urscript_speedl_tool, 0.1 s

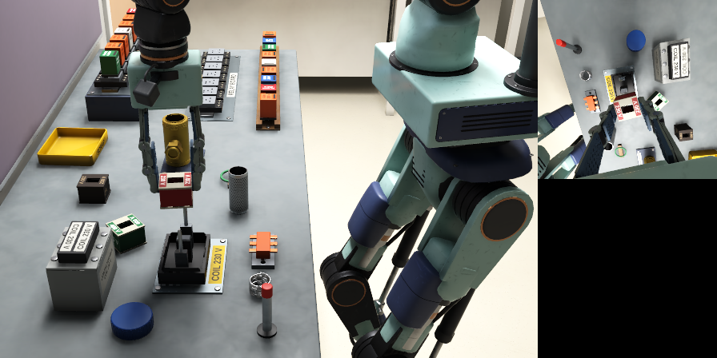R -136 506 859, 1 100 0, -100 1 -10, 47. Base. Camera 1451, 0 51 86, 100 0 0

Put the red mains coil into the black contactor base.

speedl(in_tool([0.030, -0.017, 0.117, 0.01, 0.00, 0.25]), a=5)
rq_move(184)
set_base([0.000, 0.000, 0.00])
